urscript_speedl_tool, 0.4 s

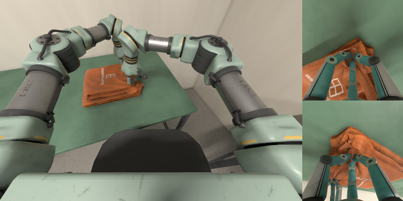R -112 392 438, -16 98 14, -94 -11 -33, 0, tips 0 -13 142, 3 3 145, -6 1 147. L -170 391 614, 1 97 24, 95 -8 30, 3, tips 0 8 146, 10 -6 147, -8 -5 146. Base. Head 0 52. Camera 1273, 0 79 61, 100 0 0

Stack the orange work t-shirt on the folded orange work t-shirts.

speedl(in_tool([0.000, 0.000, 0.000, 0.00, 0.00, 0.00]), a=5) # right
rq_move(183) # right
set_thumb([0.000, 0.000, 0.000]) # right
set_index([0.000, 0.000, 0.000]) # right
set_middle([0.000, 0.000, 0.000]) # right
speedl(in_tool([0.001, 0.004, 0.001, 0.00, 0.00, 0.00]), a=5) # left
rq_move(178) # left
set_thumb([0.000, 0.000, 0.000]) # left
set_index([0.000, 0.000, 0.000]) # left
set_middle([0.000, 0.000, 0.000]) # left
set_base([0.000, 0.000, 0.000])
set_head([0.00, 0.00])
